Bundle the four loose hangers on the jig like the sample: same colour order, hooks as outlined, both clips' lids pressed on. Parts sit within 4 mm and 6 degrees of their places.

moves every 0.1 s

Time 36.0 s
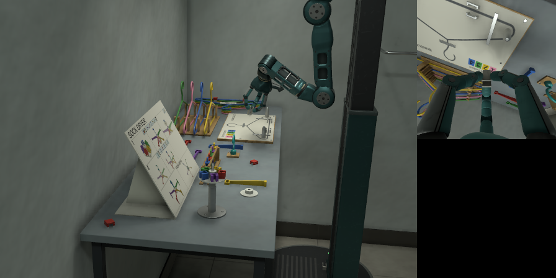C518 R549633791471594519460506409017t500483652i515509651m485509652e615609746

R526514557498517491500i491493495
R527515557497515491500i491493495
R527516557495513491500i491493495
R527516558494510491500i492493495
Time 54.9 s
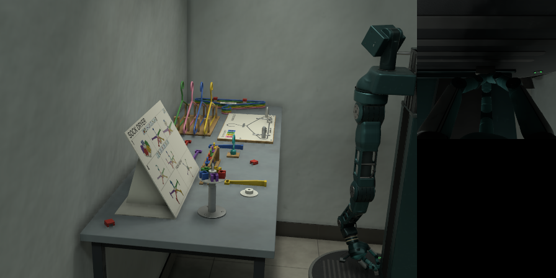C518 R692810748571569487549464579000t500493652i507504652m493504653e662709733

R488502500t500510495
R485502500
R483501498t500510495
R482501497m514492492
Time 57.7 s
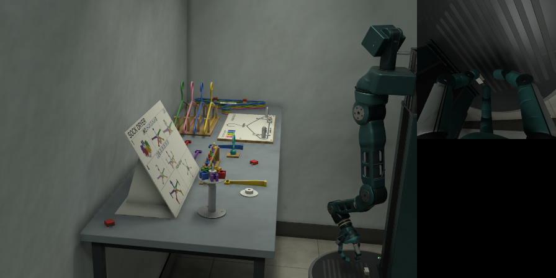C518 R666798747522597487468519593031t500476652i521512652m479512653e670706721

R502499504488467520500
R502501504487466519500
R501503504484465519500
R501505505482464519500
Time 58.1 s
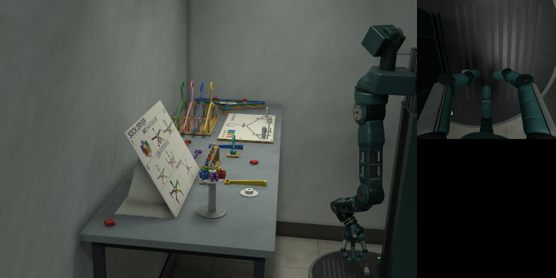C518 R666798748501596473423518561031t500476652i520512652m479512653e667707723

R501506505481463521500
R501506504481464524500
R501506504483467525500
R501506504485470525500
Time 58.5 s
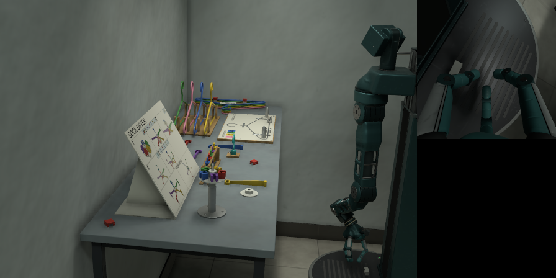C518 R666800749492585449401500516031t500476652i520512652m479512653e663709733

R501505503488476522500
R501504502491483518500
R500502501494489513500
R500501501496493508500
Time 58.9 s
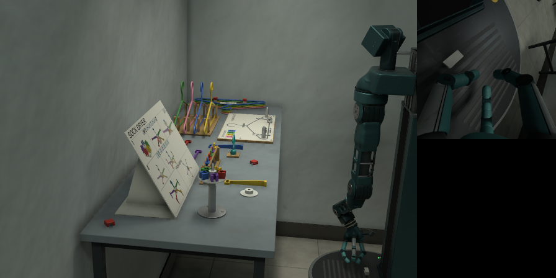C518 R667802750486571431407467486031t500476652i520512652m479512653e662709741

hold
R500500500500499501500
R500500500
hold
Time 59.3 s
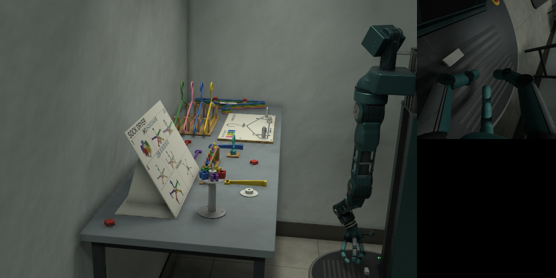C518 R667802750486569429408464483031t500476652i520512652m479512653e662709741

hold
R501500500501502498500t500496500i504502500m496502500
R502499499503505496500
R505499498505510493500t500496500
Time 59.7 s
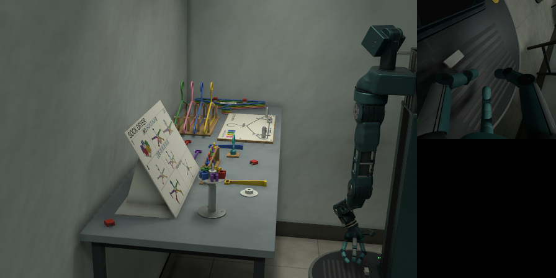C518 R667802750485572432406468487038t500473652i523513652m476514653e662709740

R507498498506515490500
R509497498508520488500
R512497497511526485500
R515498496513532483500
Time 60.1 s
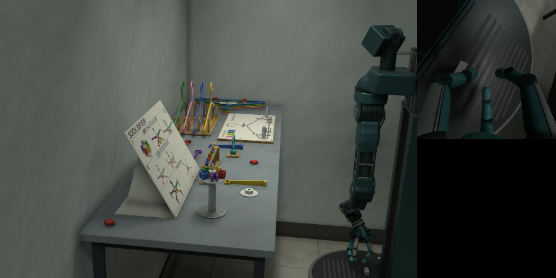C518 R672801750480584450402487518040t500472652i524514652m475514653e661708732

R516499496514537481500
R517500496514540480500
R517501496514539480500
R515502496513536482500
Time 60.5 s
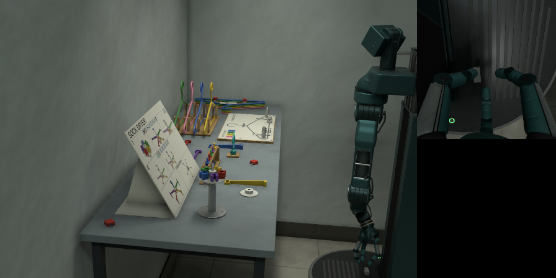C518 R678802749484596477423503564040t500472652i524514652m475514653e656707723

R512503496512531484500
R510503497510525488500
R508502498508520492500
R505502499506514495500
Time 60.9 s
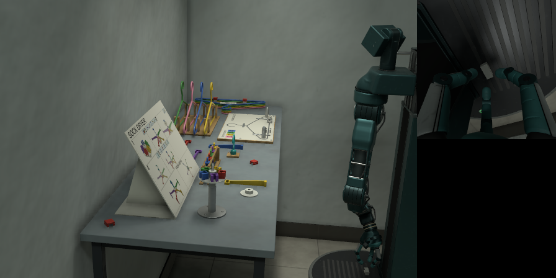C518 R684803748498600497458502591040t500472652i524514652m475514653e651706720

R503501500504508497500
R502500500502503498500
hold
hold
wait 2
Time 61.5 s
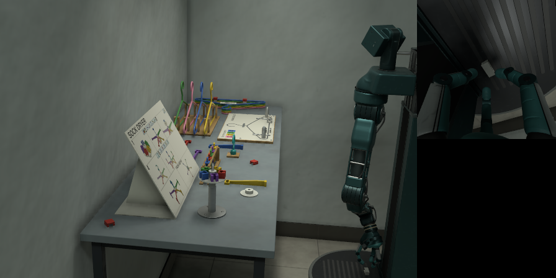C518 R684803748501600500462500592040t500472652i524514652m475514653e649706720

R499505499500501501500
R499509499
R500512500
R500513500500501500500
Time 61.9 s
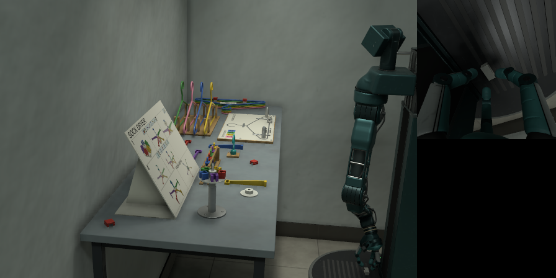C518 R684806748500600500463500593040t500472652i524514652m475514653e650706722

R500513500
R500512500
R500510500
R500507500
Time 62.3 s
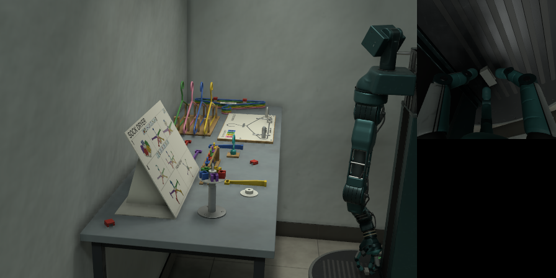C518 R684812748500600500464500593040t500472652i524514652m475514653e652707725

hold
hold
R500500500t500502500i498499500m503498500
Rt500508500i493496500m508495500
Rt500507500i495497500m505497499
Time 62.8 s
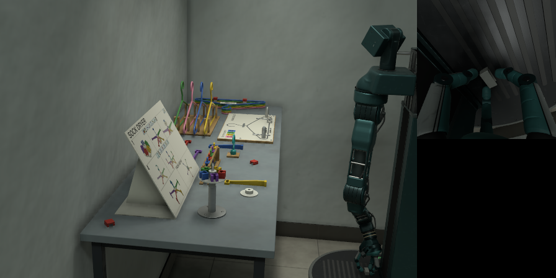C518 R684813748500600500463500593038t500473652i524514652m477514653e653707726

Rt500504499i495497498m506497498
Rt500501500i499499500m502499500
Rt500504500m504498500
Rt500501500i499500500m501500500
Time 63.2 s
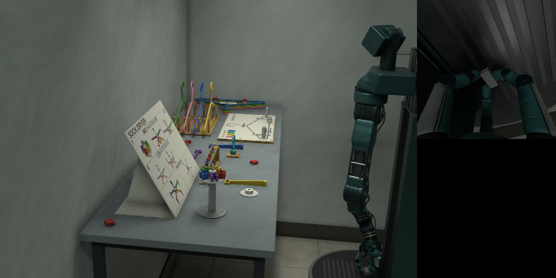C518 R684813748500600500464500593027t500478652i520511652m482510653e653707726

Rt500503498i494497497m505497497
R500499500t500504498i491495496m506497496
R500495500t500504498
R500490499t500505499m505497498
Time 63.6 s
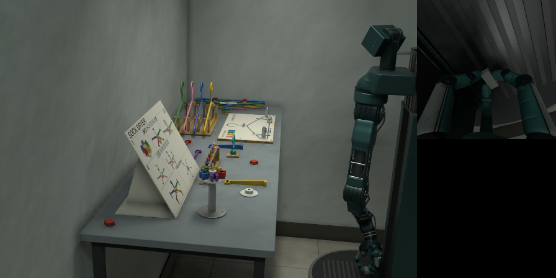C518 R684812748500600500464500593023t500480651i519511652m485509651e652707725

R500484500i492495497
R500480500m504498499
R500482500
R500488499i491495496
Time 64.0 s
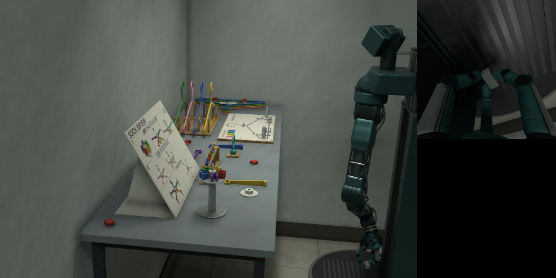C518 R684805748500600500464500593022t500481652i519511652m485508651e649706720

R500494500
hold
hold
hold
hold
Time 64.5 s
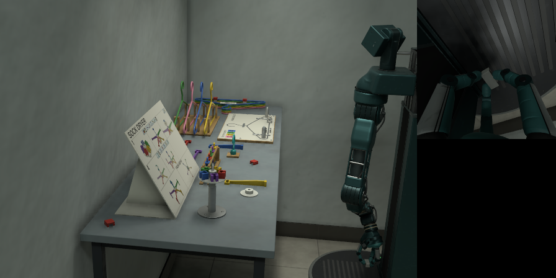C518 R684803748500600500463500593022t500481652i519511652m485508651e649705720

R498495504
R495489508
R491483512
R489478517
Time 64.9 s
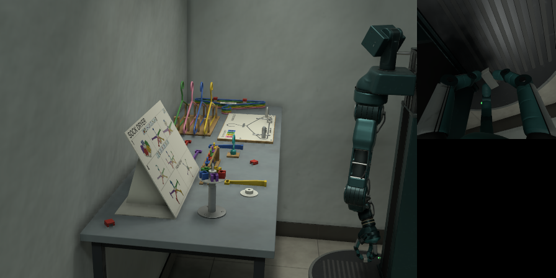C518 R681797752500600500463500593022t500481652i519511652m485508651e651705717

R488477522502502500500
R488480524504504501500
R490486527507505501500
R492492530511507501500t500504498m504499499
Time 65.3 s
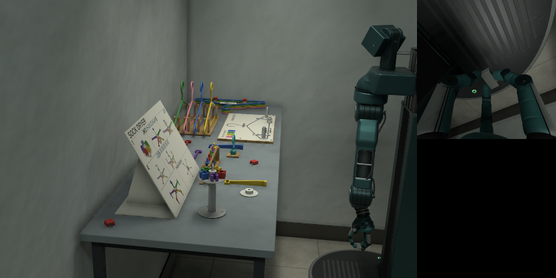C518 R677789763500600508469493595022t500481652i519511652m485508651e655705716

R491493537514511501500
R488491543516514502500m504499499
R485488545517515504500m504499498
R482485545517516506500m504499498
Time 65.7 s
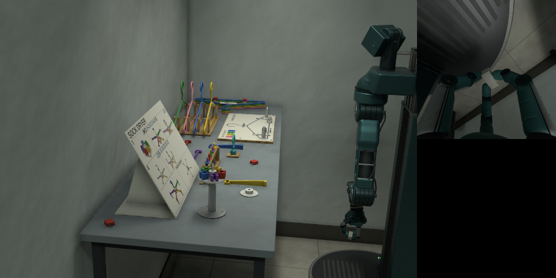C518 R672786780501596528487472595022t500481651i519511652m485509651e658706718

R479482544516517508500m504499498
R477480541515517509500m504500499
R475478538513517511500i491494496m504500499
R473476536512518513500m504500499
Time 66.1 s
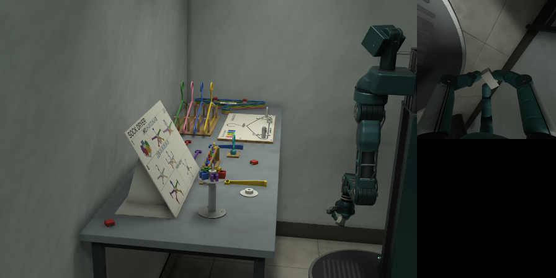C518 R662777799499588548516452586022t500481651i519511652m485509651e660707721

R470474533510518515500m504499499
R467473528508517517500m504499498
R465471524505516519500m505499498
R463470521503515520500m505500498
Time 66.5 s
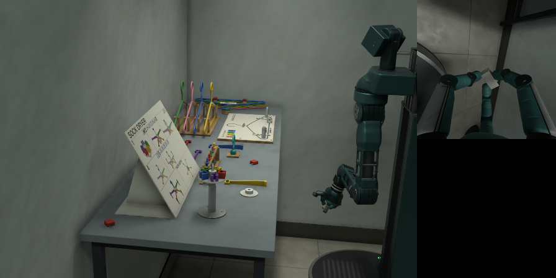C518 R645763813492580560553453570022t500481651i518511652m485509651e662707724

R461469516501514520500i491495496m504500499
R460469510499513521500m504500499
R460469505496511522500m504500499
R460470501494509521500m504500499
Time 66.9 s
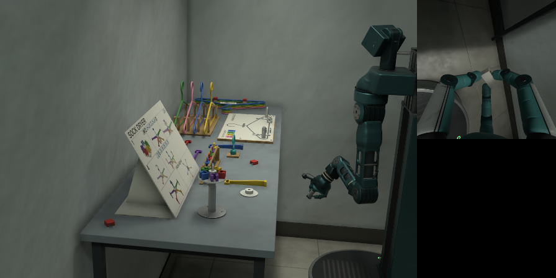C518 R627749817479578559577476559022t500481651i518511652m485509651e664708728

R465473498493507519500m504500498
R471477497494505516500m505500498
R480484497496503511500m505500498
R487490497497501507500m504500499
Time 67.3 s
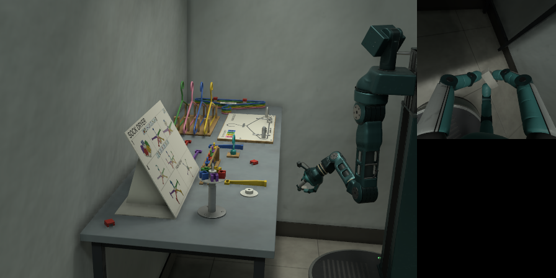C518 R616740815468577555584497554022t500481651i518511652m485509651e664708730

Rm504500499
R499499500m504500499
Rm504500499
Rm504500499
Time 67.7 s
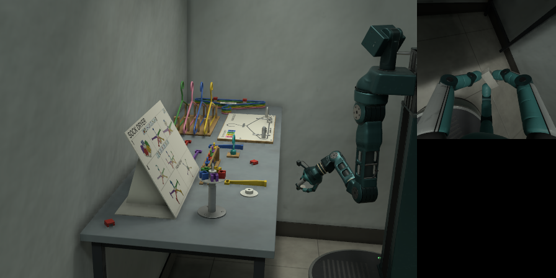C518 R615739815466577554584499555022t500481651i518511652m485509652e664708730

R500500500m504500498
R500499500m505500498
R500496500m505500498e500495500
R500492500m504501499e500491500
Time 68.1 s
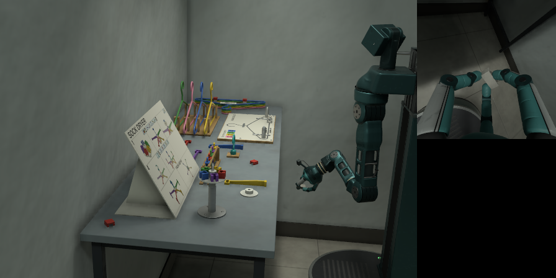C518 R615738815466577554584499555022t500481651i518511652m485509651e664708730

R500488500m504501499e500488500
R500486500m504501499e500485500
R500483500m504501499e500482500
R500480500m504501499e500480500
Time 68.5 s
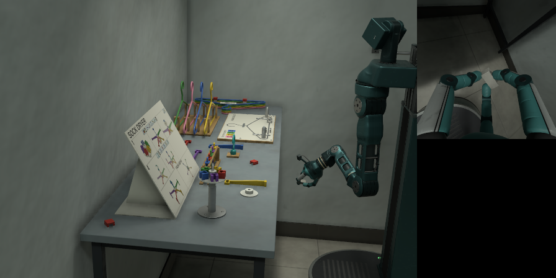C518 R615731815466577554584499555022t500481651i518511652m485509651e664701731

R500477500m504501499e500479500
R500474500m504501499e500479501
R500476500m504501499e500480501
R500478500i490494496m504501499e500480501
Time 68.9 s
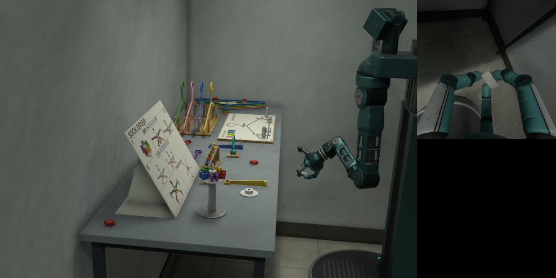C518 R615722815466577554584499555022t500481651i518511652m485509651e664692731

R500479500m504501499e500480500
R500480500i491495496m504501499e500480500
R500482500t500503499m505501499e500480500
R500481500m505500499e500480500
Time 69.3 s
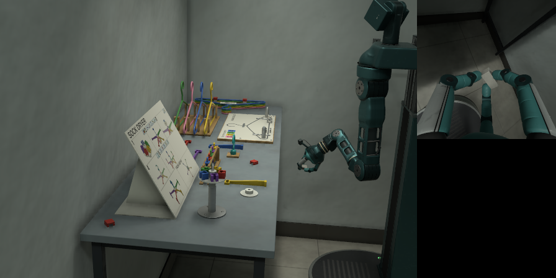C518 R615712815466577554584499555022t500481652i518511652m485509652e664683731

R500479500m505500498e500480500
R500480500m505501498e500480500
R500481500m504501498e500480500
R500480500m504501499e500480500
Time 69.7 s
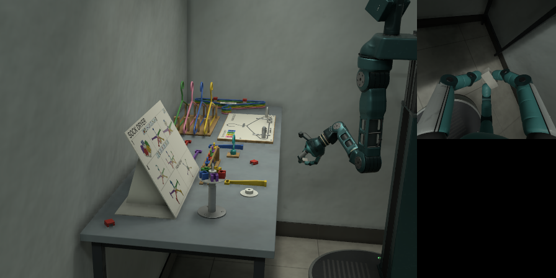C518 R615703815466577554584499555022t500481652i518510652m485509651e664675731

R500479500m504501499e500480500
R500480500m504501499e500480500
R500481500i491495495m504500498e500480500
R500481500m505500498e500480500
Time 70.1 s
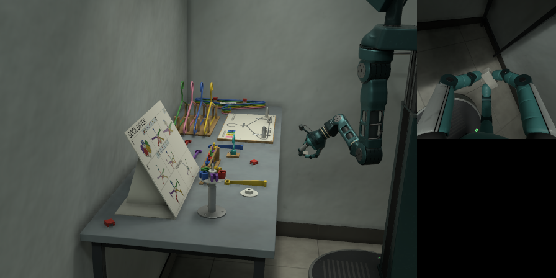C518 R615694815466577554584499555022t500481652i518510652m485509651e664666731

R500481500i491495496m504500499e500480500
R500481500m504501499e500480500
R500479500m504501499e500480500
R500478500m504500499e500480500
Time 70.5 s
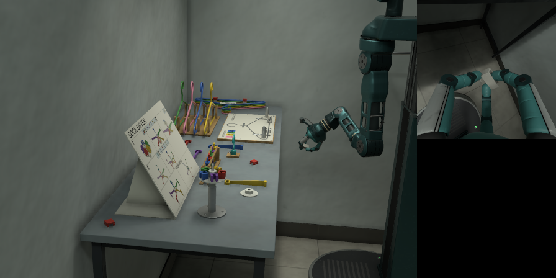C518 R615685815466577554584499555021t500481652i517510651m485509651e664657731

R500479500m504500499e500480500
R500481500m504500499e500480500
R500481500m504500499e500480499
R500480500t500504498m504500499e500480500
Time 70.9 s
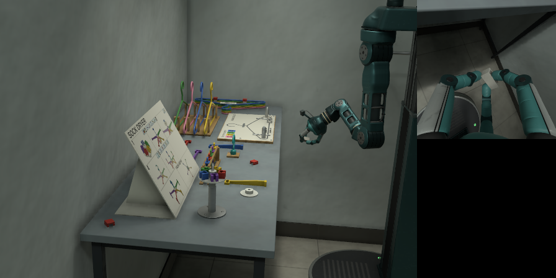C518 R615676815466577554584499555021t500481652i517510651m485509651e664648731

R500480500m504500499e500480500
R500479500m504500498e500480500
R500481500m504500498e500480500
R500481500m504500499e500480500
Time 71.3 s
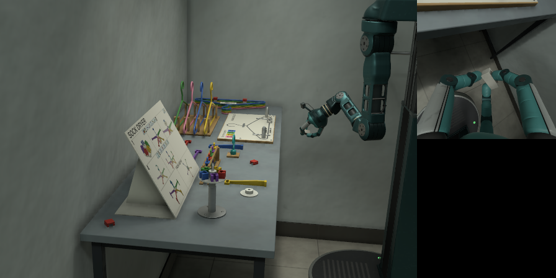C518 R615668815466577554584499555021t500481651i517510651m485509651e664639731

R500480500m504501499e500480500
R500480500m504501499e500480500
R500479500m504500499e500480500
R500480500m504500499e500480500
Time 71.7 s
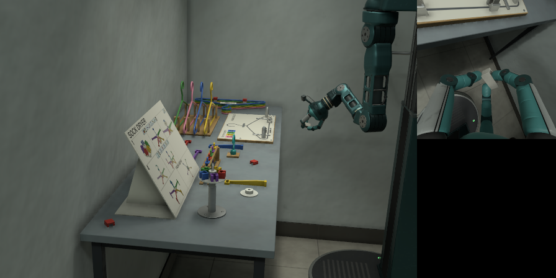C518 R615660815466577554584499555021t500481651i517510651m485509651e664630731

R500480500m504500499e500480500
R500481500m504500499e500480500
R500480500m504500499e500480499
R500480500m504500498e500480500
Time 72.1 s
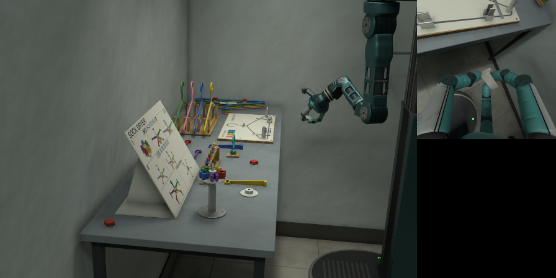C518 R615650815466577554584499555021t500481651i517510651m485509652e664622731

R500480500m504500498e500480500
R500482500m504500498e500480499
R500486500m504501499e500480498
R500489500m504501499e500484498
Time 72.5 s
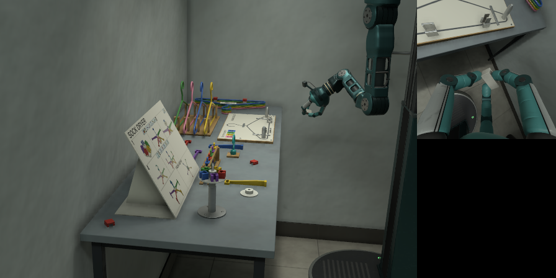C518 R615643815466577554584499555021t500481651i517510651m485509651e664613731

R500492500m504501499e500490499
Rm504500499
R500498500m504500499
Rm504500499
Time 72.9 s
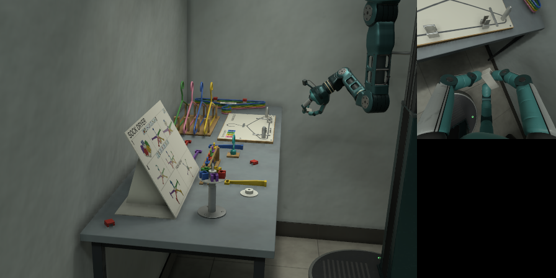C518 R615642815466577554584499555021t500481651i517510651m485509651e664610730

Rm504500499
Rm504500499
Rm504500499
Rm504500499 B503500500
Rm504500498 B511500502
Ri492496496m504500498 B524500504
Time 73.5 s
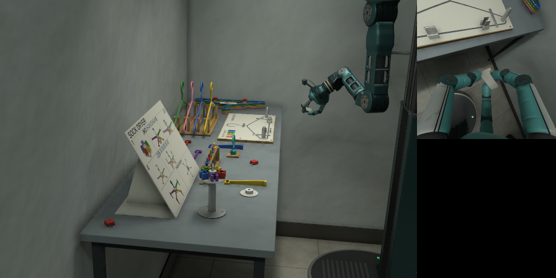C518 R614641815466577554584499555021t500481651i517510651m485509652e662610731

Rm504500498 B537500505
Rm504500499 B548500506
Rm504500499 B555500508
R497501500i492496497m504501499 B560501509
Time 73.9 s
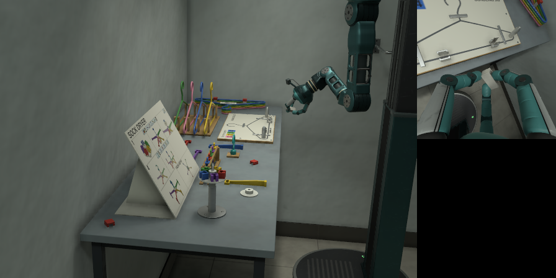C518 R592641817465577553583499556021t500481651i517510651m485509651e643610734

Ri492496497m504500499 B562501509
Ri492496497m504500499 B561501508
Rm504500499 B555500506
Rm504500499 B547500505
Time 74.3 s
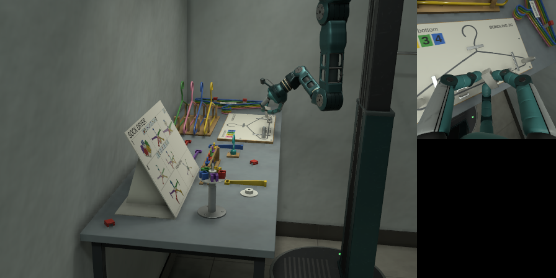C518 R564642819464577552581499558021t500481651i517510651m485509651e617610737

Rm504500499 B537500505
Rm504500498 B526500505
Rm504500498 B512500502
Rm504500498
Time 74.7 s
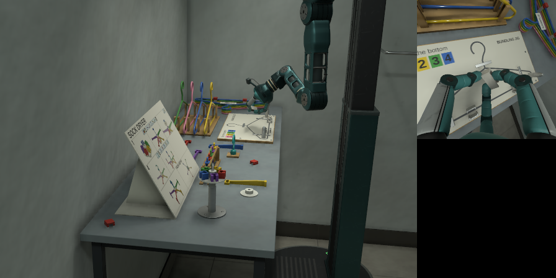C518 R551642820464577552581498559021t500481651i517510651m485508651e605610738

Rm504501499
Rm504501499
Rm504501499
Rm504500499
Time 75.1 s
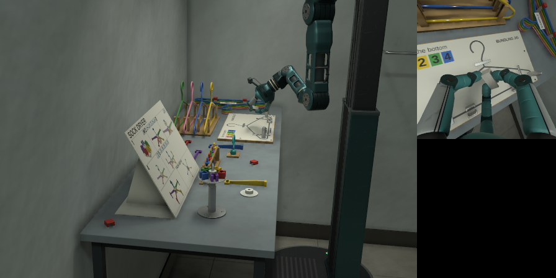C518 R552641820463577552581499559021t500481651i517510651m485509651e606610738

Rm504500499
Rm504500499
Rm504500499
Rm504500499
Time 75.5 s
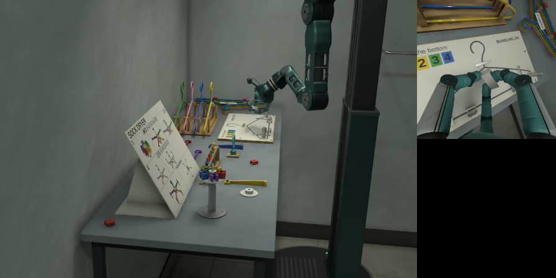C518 R552641820463577552581499559021t500481651i517510651m485509651e605610738

Rm504500499
R497501500498500499500i492496496m504500498
R493502499495500498500m504500498
R486503498490499496500m504500498
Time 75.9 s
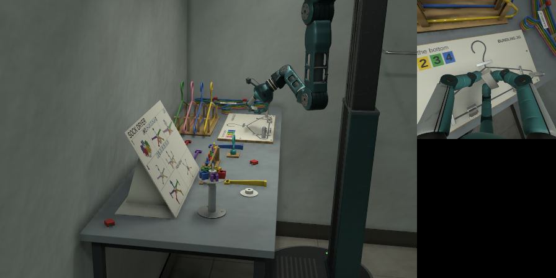C518 R550642820464579549581499559021t500481651i517510651m485508651e605610740

R479505497484499494500i492496497m504501499
R471507496478500491500i492496497m504501499
R465508494474501487500i492496497m504501499
R464513492474502485500i492496497m504501499
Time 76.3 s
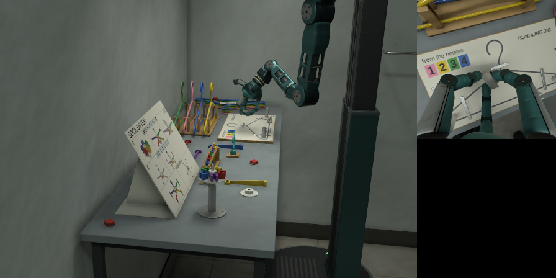C518 R539645817477595522581506558021t500481651i517510651m485509651e597610758

R468520492476503484500i492496497m504501499
R476523492481503487500m504501499
R485524493487502490500m504500499
R493522495493501494500m504500499
